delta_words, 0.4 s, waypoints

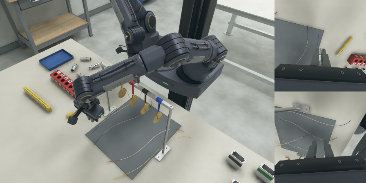R -8 657 698, 2 97 -25, 44 22 87, 20. L -195 691 513, -9 97 21, -83 -19 52, 6. Base. Camera 1654, 0 72 70, 100 0 0

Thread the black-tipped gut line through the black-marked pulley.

R right 27 down 30 near 3 tipaway 5 cw 29 tipright 6 L down 1 tipaway 0 open 36 B500500500
